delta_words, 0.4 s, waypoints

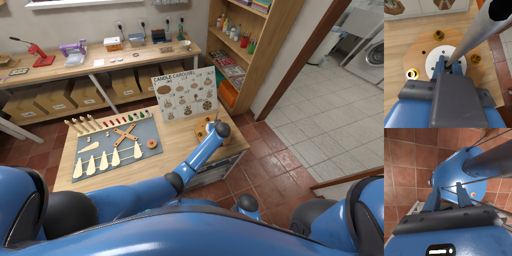R 217 801 -25, -2 94 -34, -80 -22 -56, 40. L 143 652 479, 2 75 66, 100 1 -4, 20. Base. Camera 1498, 0 82 58, 100 0 0

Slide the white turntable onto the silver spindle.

R right 0 L down 1 tipaway 0 open 16 B500500500
